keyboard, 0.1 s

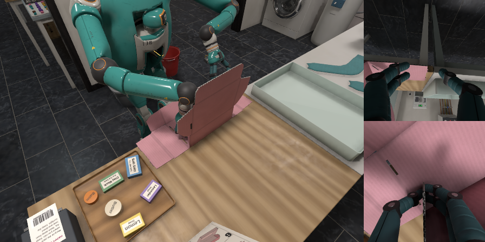R 12 661 508, 2 100 8, 99 -3 16, 0, tips 0 -8 143, 12 6 145, -12 5 144. L 199 643 842, 39 79 -48, 77 1 64, 59, tips 0 38 146, 12 -38 146, -12 -37 147. Base. Camera 1480, -1 75 66, 100 2 0

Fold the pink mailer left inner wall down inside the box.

L> d5 f18 w5 k3 l2
